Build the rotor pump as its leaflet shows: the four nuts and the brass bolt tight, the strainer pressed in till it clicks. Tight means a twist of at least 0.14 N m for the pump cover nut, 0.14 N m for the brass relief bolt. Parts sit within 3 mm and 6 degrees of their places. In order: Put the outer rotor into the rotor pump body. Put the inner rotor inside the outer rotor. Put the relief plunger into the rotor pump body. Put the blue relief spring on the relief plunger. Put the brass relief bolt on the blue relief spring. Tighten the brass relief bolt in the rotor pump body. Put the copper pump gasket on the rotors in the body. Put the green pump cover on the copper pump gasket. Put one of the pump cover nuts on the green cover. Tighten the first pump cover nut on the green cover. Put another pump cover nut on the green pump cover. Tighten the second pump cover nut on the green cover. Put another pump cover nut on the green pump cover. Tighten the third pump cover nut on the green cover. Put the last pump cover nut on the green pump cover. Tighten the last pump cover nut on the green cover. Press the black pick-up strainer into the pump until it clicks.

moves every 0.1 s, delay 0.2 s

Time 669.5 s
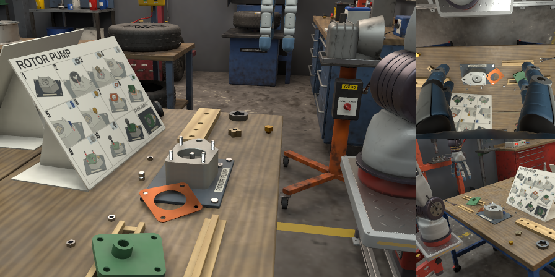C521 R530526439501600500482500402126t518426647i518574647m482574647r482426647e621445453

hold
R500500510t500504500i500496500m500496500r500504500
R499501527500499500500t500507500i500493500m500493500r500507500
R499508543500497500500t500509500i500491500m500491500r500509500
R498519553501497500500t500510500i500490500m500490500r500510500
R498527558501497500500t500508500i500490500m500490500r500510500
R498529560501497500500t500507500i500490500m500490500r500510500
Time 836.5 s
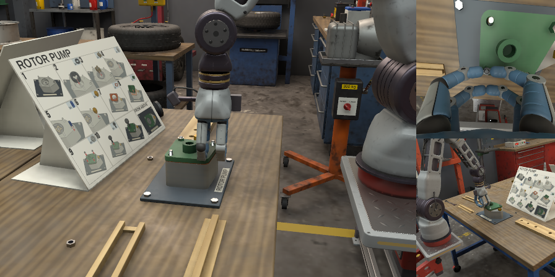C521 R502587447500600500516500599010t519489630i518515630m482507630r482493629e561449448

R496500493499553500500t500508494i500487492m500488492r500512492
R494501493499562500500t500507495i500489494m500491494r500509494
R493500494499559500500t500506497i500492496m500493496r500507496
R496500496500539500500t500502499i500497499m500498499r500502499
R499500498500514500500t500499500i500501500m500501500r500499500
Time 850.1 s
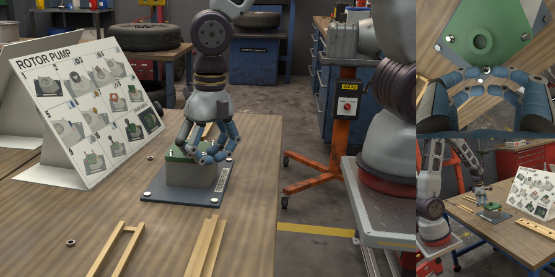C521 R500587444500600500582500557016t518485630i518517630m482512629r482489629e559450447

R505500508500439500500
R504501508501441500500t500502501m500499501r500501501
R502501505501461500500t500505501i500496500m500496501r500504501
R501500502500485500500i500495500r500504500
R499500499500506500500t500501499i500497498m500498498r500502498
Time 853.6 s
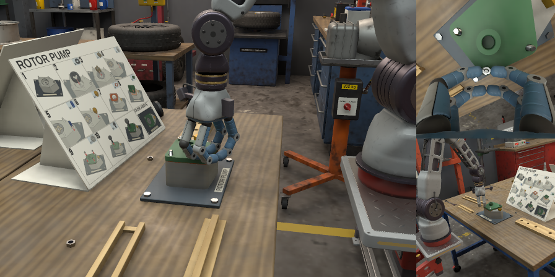C521 R502587446500600500551500586014t519487631i518517630m482510629r482492628e560449448

R500501502500485500500t500501500r500499502
R499501499500506500500i500495500
R499500497500519500500t500503499i500496498m500497498r500504498
R498500494500537500500t500507496i500491495m500491495r500510494
R496501492499553500500t500510494i500486491m500486492r500514491
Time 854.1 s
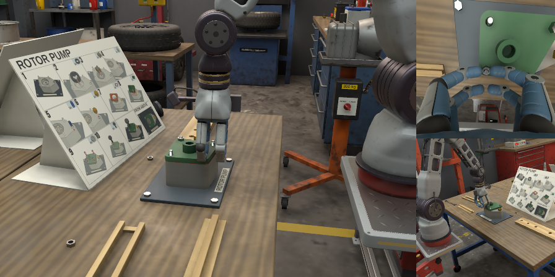C521 R502587447500600500516500599011t519487631i518514631m482510630r482490631e561449448

R494501492499562500500m500489494
R493500494499560500500t500506497i500490495m500493496r500507496
R496500496500539500500t500502499i500496499m500498499r500503499
R499500498500514500500t500499500i500501500m500501500r500499500
R502500500500494500500
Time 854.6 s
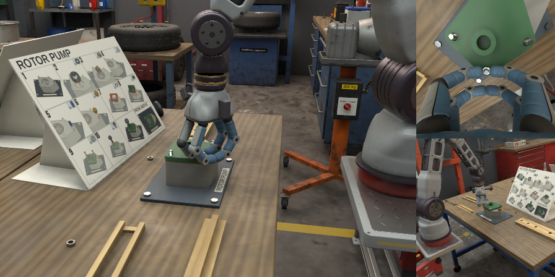C521 R500587444500600500588500548009t519489630i518514630m482506628r482494628e559450447

R503500502500481500500t500499500i500501500m500501500
R504500504500463500500t500499500i500501500m500501500r500499500
R505500506500447500500t500497500i500503500m500502500r500498500
R505500508501439500500t500498500
R504501508501441500500i500501500m500503500r500498500
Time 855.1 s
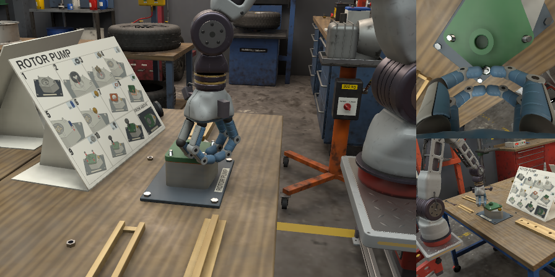C521 R501587445500600500569500573012t519488630i518516631m482508629r482493629e560450448

R502502505501461500500m500504501r500495501
R501502502500483500500i500498500m500504501r500495501
Rm500503501r500496501
R500502500i500498500m500502501
R500502500500501500500i500498501
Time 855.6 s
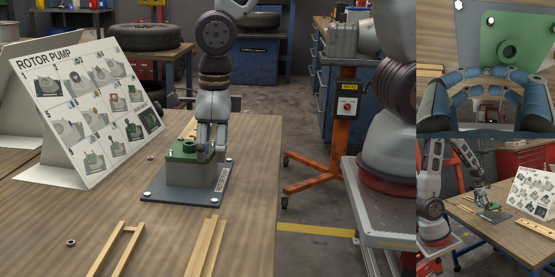C521 R502588448500600500507500600015t519486630i518516630m482513629r482487630e560449449

Rt500499501i500498501
Ri500498501
hold
R500502500500499499500
R500500501500493499500
R500499502500487500500
